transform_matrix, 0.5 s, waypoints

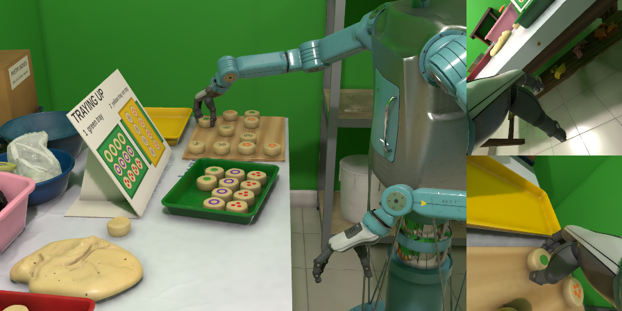R 593 -516 810, 0 0 -100, 65 -76 0, 49, tips 15 12 124, 21 76 126, 4 76 125. L 275 240 695, 0 0 -100, -100 0 0, 96, tips 15 12 123, 21 -106 124, 4 -106 125. Base. Camera 560 1309 1449, -3 -92 -39, -100 4 -1
right matrix: 0.762 0.648 0.001 0.593 0.648 -0.762 -0.001 -0.516 0.000 0.001 -1.000 0.810; gripper: 0.049; thumb: 0.015 0.012 0.124; index: 0.021 0.076 0.126; middle: 0.004 0.076 0.125
left matrix: 0.000 -1.000 0.000 0.275 -1.000 0.000 0.001 0.240 -0.001 0.000 -1.000 0.695; gripper: 0.096; thumb: 0.015 0.012 0.123; index: 0.021 -0.106 0.124; middle: 0.004 -0.106 0.125
base: 0.000 0.000 0.000

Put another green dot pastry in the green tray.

right matrix: 0.762 0.648 0.001 0.593 0.648 -0.762 -0.001 -0.503 0.000 0.001 -1.000 0.842; gripper: 0.030; thumb: 0.015 0.024 0.123; index: 0.021 0.071 0.124; middle: 0.004 0.073 0.124
